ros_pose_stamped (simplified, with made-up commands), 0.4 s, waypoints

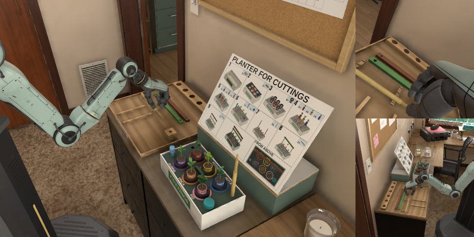R 472 -414 826, 0 0 -100, 57 -82 0, 13, tips 19 40 149, 30 72 150, 8 72 150, -13 49 80. Base. Camera -651 -656 1604, 79 10 -60, 11 -99 -2
pose: {position: {x: 0.4720, y: -0.4141, z: 0.8255}, orientation: {x: -0.954, y: -0.299, z: 0.001, w: 0.002}}
gripper: {position: 0.0128}
thumb: {thumb_x: 0.0193, thumb_y: 0.0405, thumb_z: 0.1487}
index: {index_x: 0.0303, index_y: 0.0724, index_z: 0.1503}
middle: {middle_x: 0.0083, middle_y: 0.0723, middle_z: 0.1496}
ring: {ring_x: -0.0135, ring_y: 0.0486, ring_z: 0.0799}
base: {forward: 0.0000, left: 0.0000, turn_left: 0.000}

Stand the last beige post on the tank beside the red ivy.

pose: {position: {x: 0.4716, y: -0.4181, z: 0.7922}, orientation: {x: -0.953, y: -0.304, z: 0.003, w: -0.003}}
gripper: {position: 0.0129}
thumb: {thumb_x: 0.0192, thumb_y: 0.0414, thumb_z: 0.1487}
index: {index_x: 0.0303, index_y: 0.0709, index_z: 0.1503}
middle: {middle_x: 0.0082, middle_y: 0.0721, middle_z: 0.1504}
ring: {ring_x: -0.0135, ring_y: 0.0486, ring_z: 0.0800}
base: {forward: 0.0000, left: 0.0001, turn_left: 0.000}
